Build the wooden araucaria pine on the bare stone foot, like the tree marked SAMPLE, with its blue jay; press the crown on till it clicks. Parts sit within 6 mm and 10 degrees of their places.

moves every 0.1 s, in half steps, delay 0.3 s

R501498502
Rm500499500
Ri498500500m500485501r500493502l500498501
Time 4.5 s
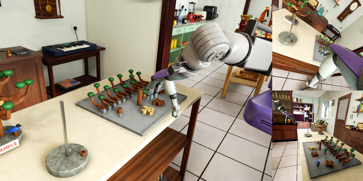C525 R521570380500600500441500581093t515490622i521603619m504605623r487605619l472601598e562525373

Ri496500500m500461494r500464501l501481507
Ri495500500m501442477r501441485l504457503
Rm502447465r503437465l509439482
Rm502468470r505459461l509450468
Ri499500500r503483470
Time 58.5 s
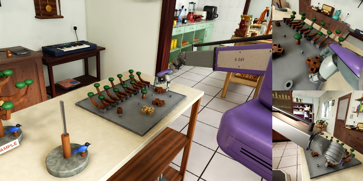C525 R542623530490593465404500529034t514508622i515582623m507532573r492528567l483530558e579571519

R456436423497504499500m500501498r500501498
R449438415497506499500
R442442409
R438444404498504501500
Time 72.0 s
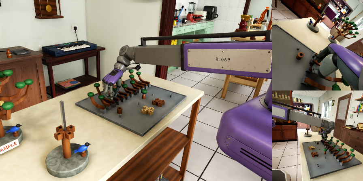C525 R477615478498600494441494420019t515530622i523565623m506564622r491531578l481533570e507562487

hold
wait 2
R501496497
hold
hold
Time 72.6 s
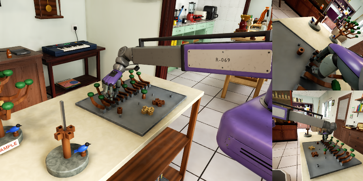C525 R476617480498600495442495419020t515530622i523565623m506565622r491531578l481533570e506562488

hold
R503504501
R503510501
R503518501498500501500
R503522501
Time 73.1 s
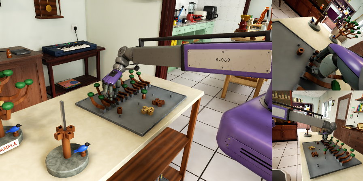C525 R476616480498600495442495419020t515530622i523565623m506565622r491531578l481533570e506562488

R503518501
R502512499
hold
hold
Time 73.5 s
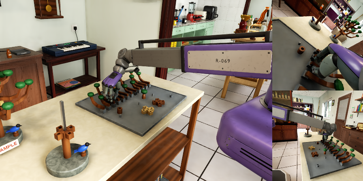C525 R476620480498600495442494419020t515530622i523565623m506565622r491531578l481533570e506566489

hold
Rt500503500i500496499m500498500
Rt500505500i500494499m500496500
Ri500495499
Rt500504500i500498500m500496500
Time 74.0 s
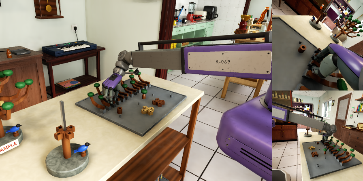C525 R476622480498600495442494419019t515530622i523564623m506564622r491531578l481533570e506567489

Rt500504500i500499500m500496500
Rt500501500m500496500
Rt500498500i500498499m500501500
R502500499i500497499
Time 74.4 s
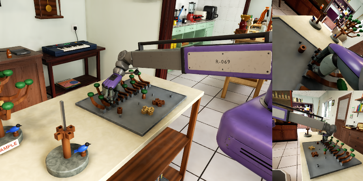C525 R476622480498600495442494419010t515535622i523560622m506560623r491531578l481533570e506567489

Rt500499500i500501500
Rt500508498i500500501m500496499r500500499
Rt501515495i499497499m500492497r500499496l501499497
Rt502519492i499493498m499490496l502499496
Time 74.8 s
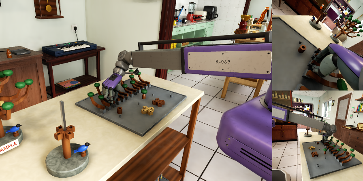C525 R476622480498600495442494419012t515533622i524559622m506561623r491531578l481533570e506567489

Rt502517493r500499496
Rr500499496l502500496
Rt502515494m500490496r500499496l502500496
Rr500499496
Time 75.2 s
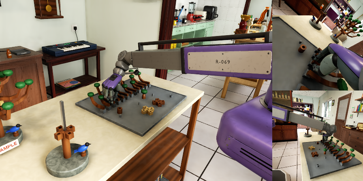C525 R476622480498600495442494419007t515537621i523559622m506559622r492530575l483532567e506567489

Rm500491496r500499496l501499496
R504496499
R504490499r500499496l500499496
R502482499r500499496
R502470499
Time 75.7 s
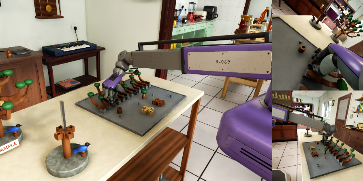C525 R476622480498600495442494419007t516537621i524559622m506559623r492529571l484531561e506567488

R504460499r500500496l500501498
R507452495502508499500
R509446490503516501500
R507444480503524503500t501515494r500500497
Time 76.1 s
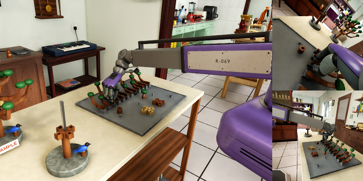C525 R476618480498600495442494419007t516537621i524559622m506558622r492528567l483530558e506563488

R507448472501528504500
R502458465501534504500
R500466460501536504500
R498472454503538503500
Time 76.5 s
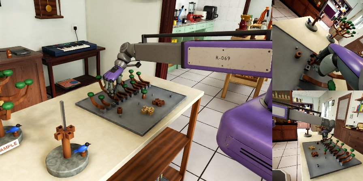C525 R477607477496600497431495427007t516537621i524559622m506558622r492528564l483531556e511554482

R496478450501540502500
R494480449501542502500
R493482447501542502500
R493482447501542502500
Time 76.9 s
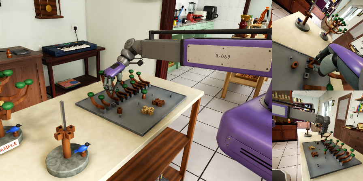C525 R476602469494600499415495447007t516537621i524559622m506558622r492528564l483531556e517549468

R492482445501542502500
R492484445501542502500
R492484445501544502500
R492486445501544502500
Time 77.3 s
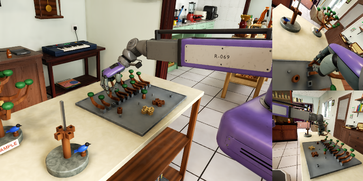C525 R474599459494600501404494473007t516537621i524559622m506558622r492528564l483531556e521546452

R492486445501544502500
R492486445503544501500
R492486443501544502500
R490486446501544502500
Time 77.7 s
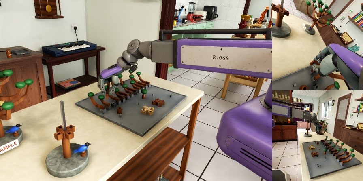C525 R472597448494600503400494502007t516537621i524559622m506558622r492528564l483531556e523544434

R490488446501544502500
R490486446501544502500
R492486445501544502500
R492488445500546500500
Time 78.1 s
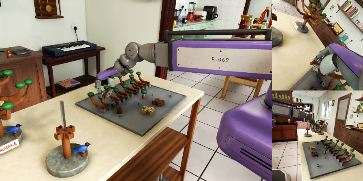C525 R470594438494600506405493531007t516537621i524559622m506558622r492528564l483531556e522542417

R492488445500546500500t500515494r500501499
R490488446501546502500
R491488448501544502500
R493488447501544502500
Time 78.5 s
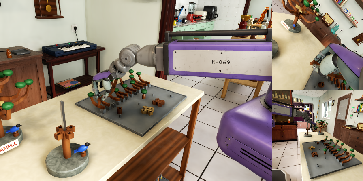C525 R469593429496600507416493554007t516537621i524559622m506558622r492528564l483531556e519541401

R493488447501546502500
R491490448501546502500
R491490448498544501500
R491490448498544501500
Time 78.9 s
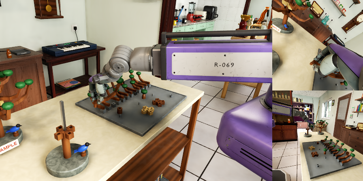C525 R467590418497600509436491576007t515537621i524559622m506558622r492529564l483531556e513539387

R491490448498544501500
R491490448500544500500
R491490448500544500500
R493492447500544500500
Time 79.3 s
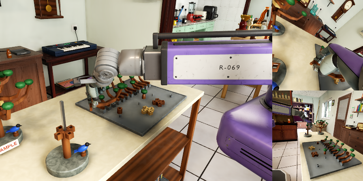C525 R465589408498600509461490592007t515537621i524559622m506558622r492529564l483531556e504538375

R492492450498544501500
R492494450498544501500
R492494450498542501500
R492494452498540501500
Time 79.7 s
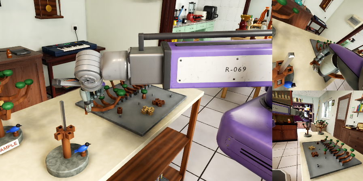C525 R463587398500599511490489599007t515537621i524559622m506558622r492529564l483531556e494537365

R493496453498540501500
R493498458498540501500
R490500461498538501500
R487502464498536501500
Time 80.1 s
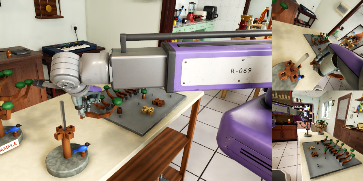C525 R462586388501599510518490598007t515537621i524559622m506558622r492529564l483531556e484537356

R484506468497532499500
R482510475498528501500
R478512482498524501500
R479514491500518500500
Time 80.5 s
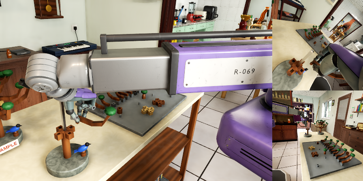C525 R460586381502599510541490590007t515537621i524559622m506558622r492529564l483531556e474537351

R482514496499512498500
R489510500
R498504501498502501500
hold
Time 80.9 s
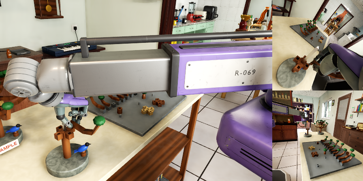C525 R455589377504599509555490583007t515537621i524559622m506558622r492529564l483531556e466540350

R503498501
hold
hold
hold
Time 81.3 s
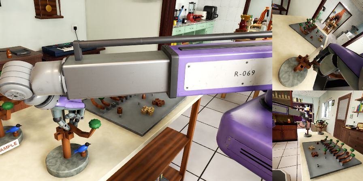C525 R454590377504600509556491582007t515537621i524559622m506558622r492529564l483531556e465540351

R501498502t500514494m499490495
hold
hold
R503498501
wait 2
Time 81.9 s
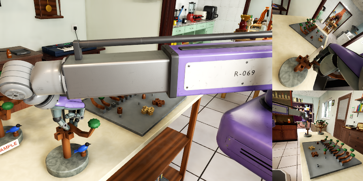C525 R454590378504600509556491582007t515536621i524559622m505558622r492529564l483531556e465540351

R503500501
R503504501497496499500
R501508502497494497500
R501510502
R501510502
R503510501
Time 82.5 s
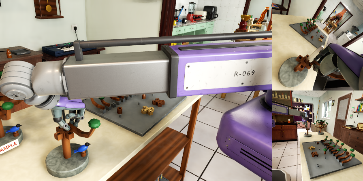C525 R454591378505600507554491584007t515536621i524559622m505558622r492529564l483531556e466541351

R503508501
R503508501
R503508501
R500508500
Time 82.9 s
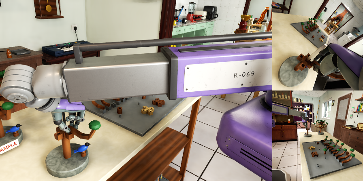C525 R454593378505600507553491584007t515536621i524559622m505558622r492529564l483531556e465543351

R500506500
R500506500
R503506501
hold
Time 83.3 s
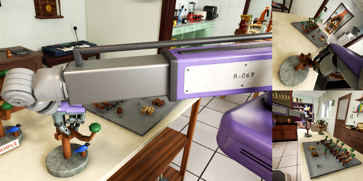C525 R454595378505600507553491584007t515536621i524559622m505558622r492529564l483531556e465544351

hold
hold
Rt500507497i499497499m500495498
Rt500501500i500501500m500501500r500500501
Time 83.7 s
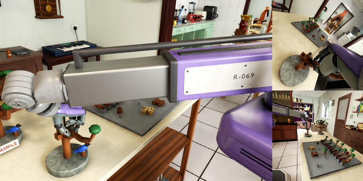C525 R454596378505600507553491584007t515536621i524559622m505558622r492529564l483531556e465545351

Rt500499500r500500501
Rm500501500r500500499
Rt500499500i500501500r500500499
Rt500499500i500502500m500502500r499500500
Rt500497500i500503500m500503500r500500501
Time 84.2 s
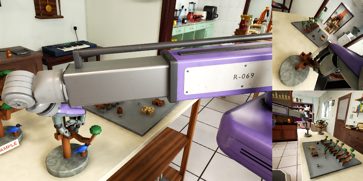C525 R454596378505600507553491584010t515535622i523561622m505560622r492529565l483531556e465545351

Ri500502500
Rt500497500m500502500r500500503l500500502
Ri500501500m500502500r499501507l500500508
R501496502i500501501r499501505l499500510
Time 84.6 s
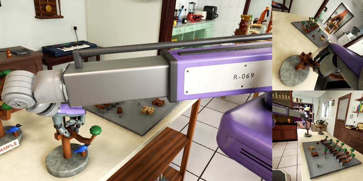C525 R454596378505600507553491584015t515532622i524563622m506562622r492529565l483531556e465545351

R501492502m501502500l499500505
R503484501r500501503l500500505
R502476499r500501503l500500505
R514466508i500501500
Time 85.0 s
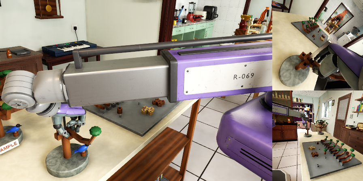C525 R454596378505600507553491584018t515531622i524564623m506564622r492530572l482531564e465545351

R530456523499498503500r500501503l500501502
R548458542r500501503l500501502
R559466559496498501500
R558480574496498500500l500501502
